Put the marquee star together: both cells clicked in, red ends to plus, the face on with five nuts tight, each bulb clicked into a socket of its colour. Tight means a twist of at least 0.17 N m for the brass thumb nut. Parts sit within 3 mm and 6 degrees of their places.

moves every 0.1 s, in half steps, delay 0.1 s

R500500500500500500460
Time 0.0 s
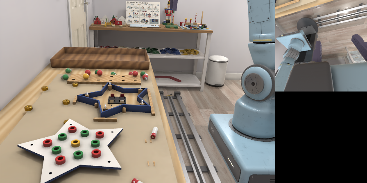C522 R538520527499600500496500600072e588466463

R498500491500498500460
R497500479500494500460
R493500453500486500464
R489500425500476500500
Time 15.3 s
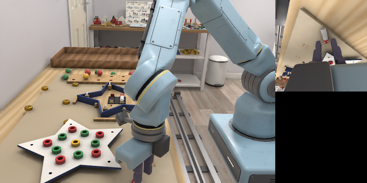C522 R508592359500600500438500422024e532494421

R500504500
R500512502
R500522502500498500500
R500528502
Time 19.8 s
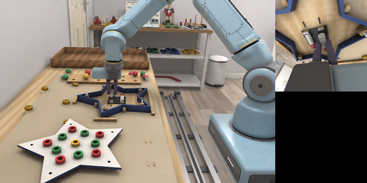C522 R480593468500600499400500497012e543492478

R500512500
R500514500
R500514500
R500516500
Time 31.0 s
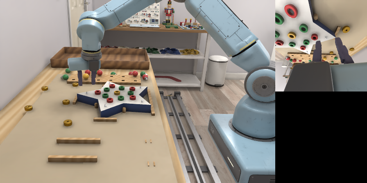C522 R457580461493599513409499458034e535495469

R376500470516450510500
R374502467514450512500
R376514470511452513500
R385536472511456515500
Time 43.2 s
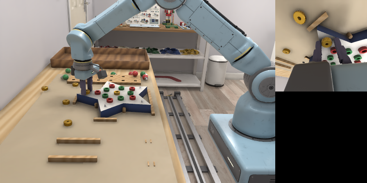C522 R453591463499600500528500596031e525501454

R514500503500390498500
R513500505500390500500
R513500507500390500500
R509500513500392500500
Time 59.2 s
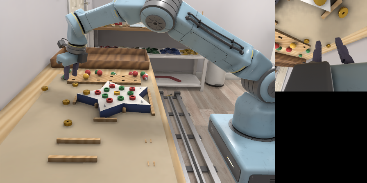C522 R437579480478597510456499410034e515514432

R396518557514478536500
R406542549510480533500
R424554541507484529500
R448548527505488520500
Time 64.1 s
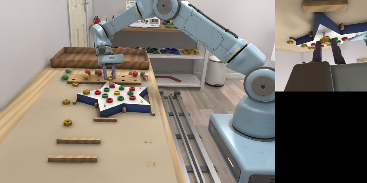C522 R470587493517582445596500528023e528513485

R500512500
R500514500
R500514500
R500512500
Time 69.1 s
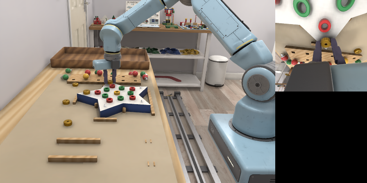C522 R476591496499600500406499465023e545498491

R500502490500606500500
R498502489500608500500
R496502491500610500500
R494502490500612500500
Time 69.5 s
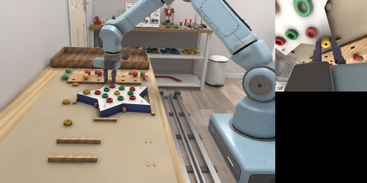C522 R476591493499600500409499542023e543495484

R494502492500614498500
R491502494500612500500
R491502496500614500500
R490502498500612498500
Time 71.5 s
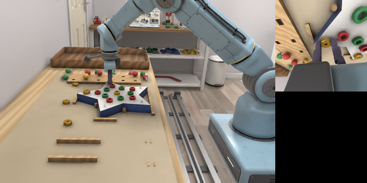C522 R473591497500600500502500400023e524501448

R509502496502614500500
R510502494500612500500
R508502494500596500500
R505502495502576500500
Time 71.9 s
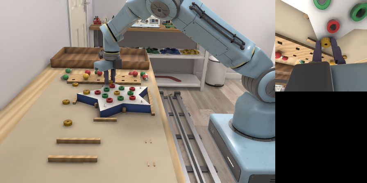C522 R475591496499600499426499432023e520505439

R503502497502546500500
Re493512488
hold
R500502500500500500500
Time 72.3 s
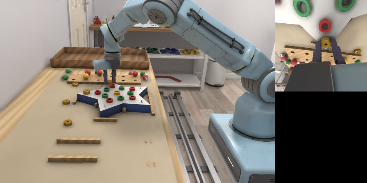C522 R475591496499600500410499456023e518509433

R500502500500500500510
R500502502500500500508
Re495510495
R500500500
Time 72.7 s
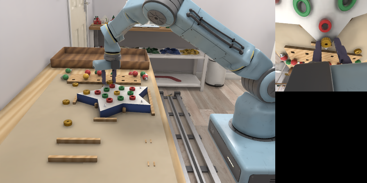C522 R475592496499600500410499456032e518509433

R500500500500498500500
R501500504500476500500e500500502
R502500509500448500500
R498500510500420500500
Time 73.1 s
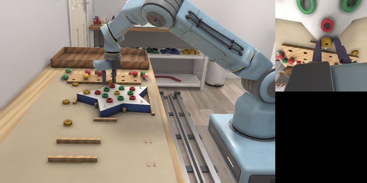C522 R475592496499600500417499445032e517510433

R491498510500400500500
R486498507500392500500
R486500505500388500500
R487500501500388500500
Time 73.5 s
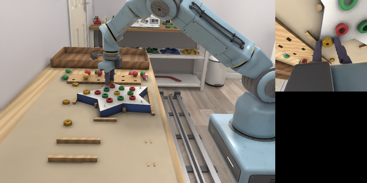C522 R474592498499600500477500403032e521505441

R486498499500388500500
R484500496500386500500
R485500492500390500500
R490500489500390498500
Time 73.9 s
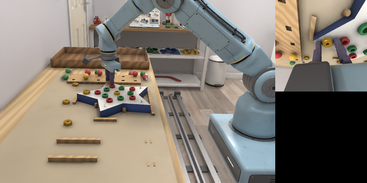C522 R470592498499600500559500419032e524502449

R493500488500390500500
R495500486500388500500
R497500485500388500500
R501500486500388500500
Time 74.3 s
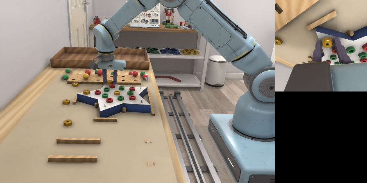C522 R469591495499600500599501490032e527499456

R505500487500388500500
R507500487500388498500
R509500488500388498500
R511500490500386500500
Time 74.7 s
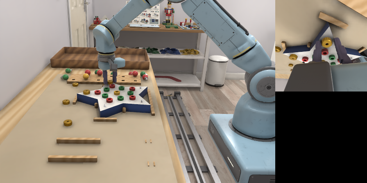C522 R470591492500600500574500568032e531496462

R514500493500388500500
R515500496500390500500
R515500499498388500500
R514500503500388500500
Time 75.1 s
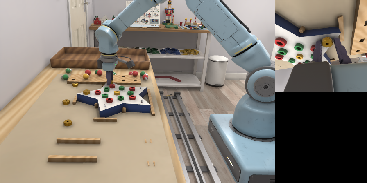C522 R473591491500600500498500600032e536494469

R513502505500386500500
R513500507500386500500
R511500513500388500500
R507500512500390500500
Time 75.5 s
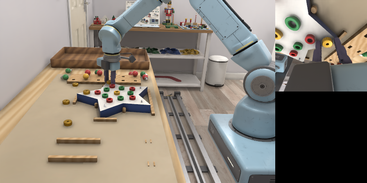C522 R476591492500600500423500564032e540494477

R505500514498392500500
R503500513498394500500
R501500515500394500500
R495500511500404500500e509518539
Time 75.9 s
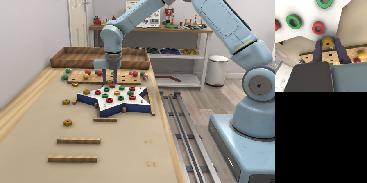C522 R477591495500600500401500487032e544496485

R490500508500420500469e507520539
R493502504500448500500
R496500501500478500500
R500500500
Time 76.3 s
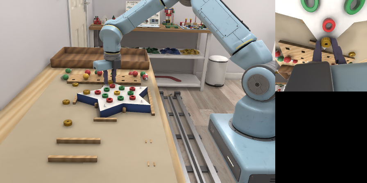C522 R475591497500600500419500441024e545499492

hold
hold
hold
hold
R503500497500528500500
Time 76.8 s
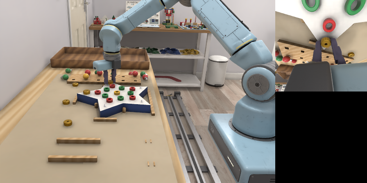C522 R475591497500600500419500441024e545499492

R503500495500560500500
R502500490500584500500
R502500490500600500500
R500500490500606500500
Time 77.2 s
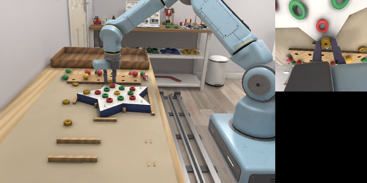C522 R476591496500600500403500476024e544497489

R498500489500608500500
R495500488500608500500
R492500490500612500500
R492500492500614500500
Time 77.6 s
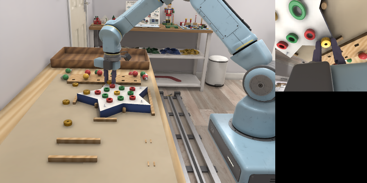C522 R476591493500600500415500553024e542495481

R489500493500614500500
R488500497500614500500
R488500499500612498500
R487500501500612498500
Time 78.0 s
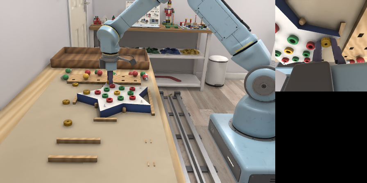C522 R474591492499600500485500599024e538494473

R489502503500614500500
R490502506500614500500
R492502508500614500500e482510473
R493502511500614500500e483510475
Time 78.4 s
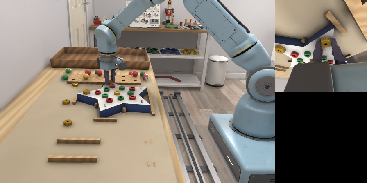C522 R471591492499600500564501577024e533495465

R495502511500614500500e482510473
R499502512500614500500
R501502513500612500500
R503502511500614500500
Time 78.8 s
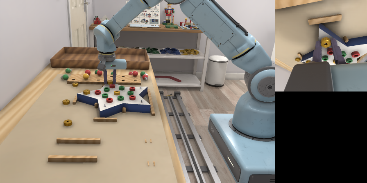C522 R470591494499600500600501502024e530497459

R505502512500614500500
R508502510500612500500
R508502508500612500500
R511502505500614500500
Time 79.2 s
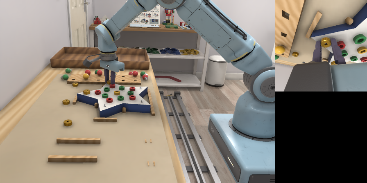C522 R471592497499600500567501426024e526500452

R512502503500612500500
R512502501500612500500
R511500498500612500500
R512500495500614500500
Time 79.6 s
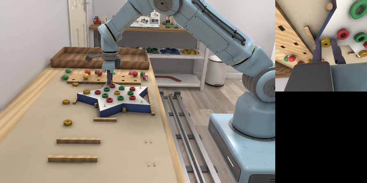C522 R473592498499600500489500401024e522503444

R510500492500612500500
R508500494500596500500e487522468
R506500493500576500500e487524470
R503500497500548500500e487522476
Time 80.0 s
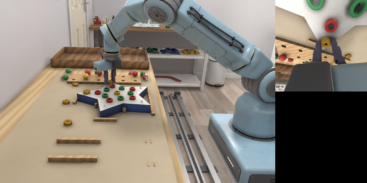C522 R475592496499600500420499440024e518508435

R500500498
hold
hold
R500500500500500500510
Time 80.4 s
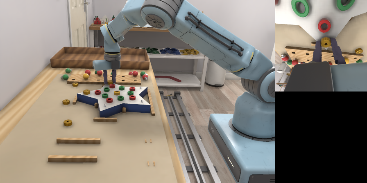C522 R475592496499600500409499458024e517511432

R500500500500494500507
R501500504500472500500
R500500508500444500500
R497500512500416500500
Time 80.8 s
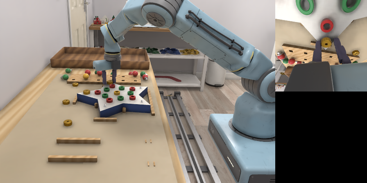C522 R476592496499600500416499445031e517510433

R492500508500396500500
R488500507500388500500
R485500504498390500500
R485500501498388500500
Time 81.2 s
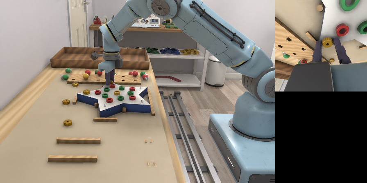C522 R474592498499600500478500402031e521505441

R486498499500388500500
R487500495500388500500
R485500492500388500500
R490500489500388500500
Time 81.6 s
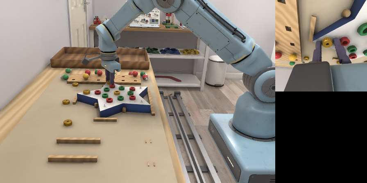C522 R471592498499600500558500419031e524501450

R493500488500388500500
R495500486500390500500
R497500485500388500500
R502500484500386500500
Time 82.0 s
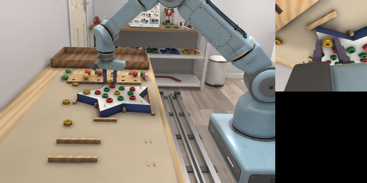C522 R469592495499600500600501490031e527499456

R503500486500388500500
R507500487500388500500
R509500490500390500500
R511500490500388500500
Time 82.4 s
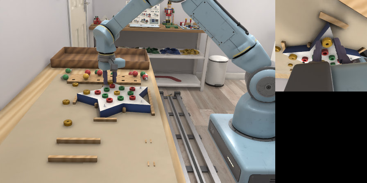C522 R470592492499600500573501568031e532496463

R514500493500390500500
R515500497500390500500
R515500499500388500500
R514500503500388500500
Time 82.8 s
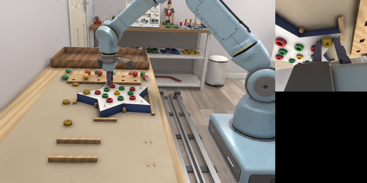C522 R473592491500600500498500600031e536494470

R515500506500388500500
R512500509500390500500
R510500511500390500500
R507500512500388500500
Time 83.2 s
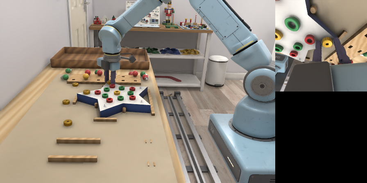C522 R476592492500600500424500565031e540494477

R505500514500390500500
R503500513500394500500
R501502515498396500500
R495502511498408500500
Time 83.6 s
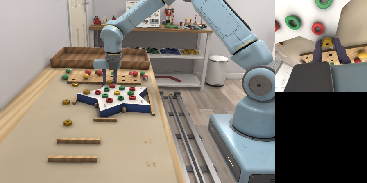C522 R477592495500600500401500489031e544496485

R492500508500424500469
R493500502500454500500
R498500500500482500500
hold
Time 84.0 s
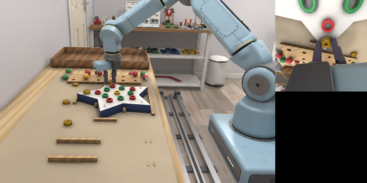C522 R476592497500600500417500445024e545498490

hold
hold
R500500500
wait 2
R501500496500530500500e502498499
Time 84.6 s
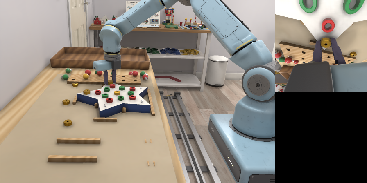C522 R476592497500600500417500445023e545498490

R503500495500560500500
R502500492500582500500
R500500490500598500500
R498500489500604500500
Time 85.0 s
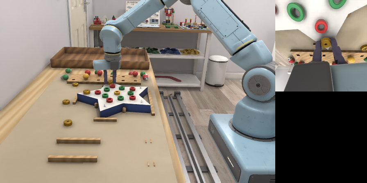C522 R476592496500600500402500481023e544497488

R497500489500606500500
R494500490500610500500
R492500490500610500500
R490500491500612500500
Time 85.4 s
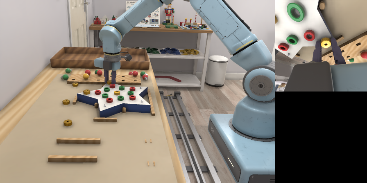C522 R476592493500600500418500558023e541495480

R489500495500612500500
R488500497500612500500
R488500499500614500500
R487500501500612500500
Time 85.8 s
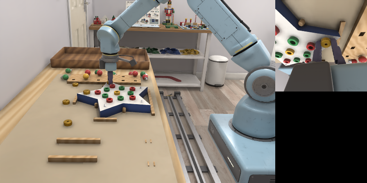C522 R473592492499600500489500599023e537494472

R489500503500614500500
R490500506500610500500
R492500508500612500500
R493500511500614500500
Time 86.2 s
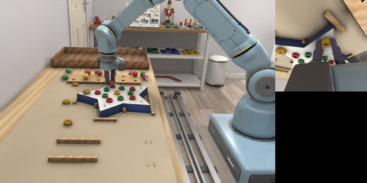C522 R471592492499600500567501574023e533495464

R495500511498612500500
R497500512498612500500
R501500513500612500500
R503500511500612500500e486510474
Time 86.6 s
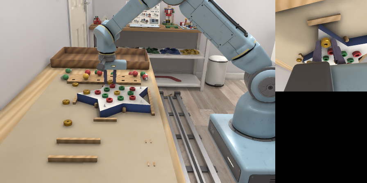C522 R470592495499600499600501498023e529498458

R506500510500614500500e486510474
R508500508500612498500
R509500506500612498500
R511500505500612500500
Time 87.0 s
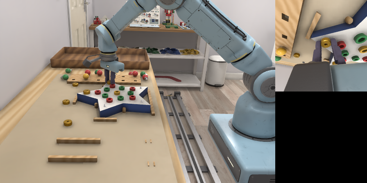C522 R471592497499600500564500423023e525500451

R512500503500614500500
R513500499500612500500
R511500497500608500500
R509500496500596500500
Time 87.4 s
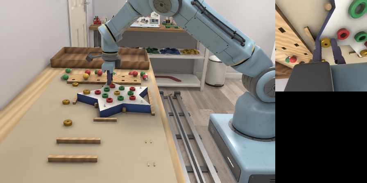C522 R473592498499600500485500401023e522504443

R507500496500578500500
R505500497500558500500
R505500497500542500500
R503500497500530500500
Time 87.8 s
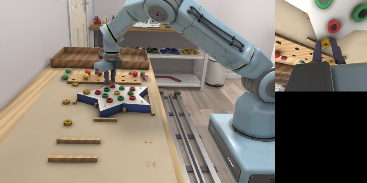C522 R475592497499600500431499427023e519508436

R500500498500522500500
R500500498500514500500
hold
hold
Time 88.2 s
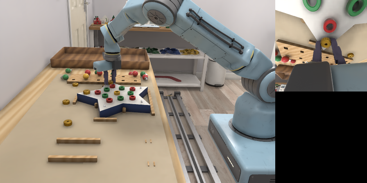C522 R475592496499600500421499439024e518509434

R500500500500502500510
R500500500500502500507
hold
hold
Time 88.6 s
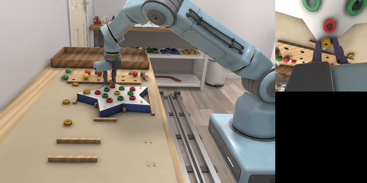C522 R475592496499600500420499440031e518509434

R500496500
R502488500
R503474503
R501452502500498500500
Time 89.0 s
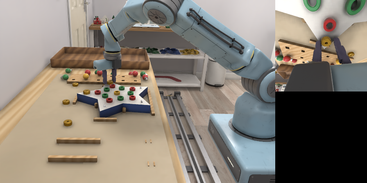C522 R476590497499600500420499440031e518509434

R497444495500490500500
R490456481500474500500
R482478465498452500503
R469492443500426500500
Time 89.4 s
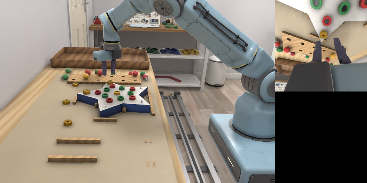C522 R474581494499600500429499429031e522503433

R462498429500406500500
R456500419500396500500
R454500417500392500500
R452500408500390500500
